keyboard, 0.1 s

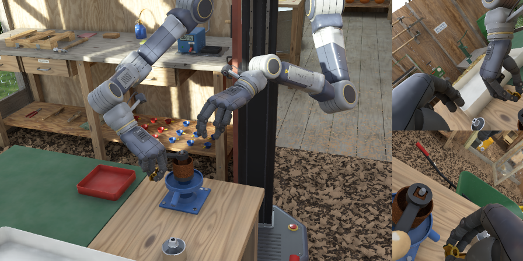R -142 588 876, 1 100 0, 85 -1 -52, 9, tips 15 33 124, 24 56 125, 6 59 126, -10 43 56, -22 42 51. L 11 484 895, -36 88 -32, 62 48 62, 41, tips 15 -19 124, 24 -75 126, 7 -75 125, -10 -40 66, -21 -39 60. Base. Camera 723, -2 47 88, 100 5 0

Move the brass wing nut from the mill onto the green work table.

R> a17 f20 w5 e3 x9 L> a20 f5 w8 i4 q4 l4
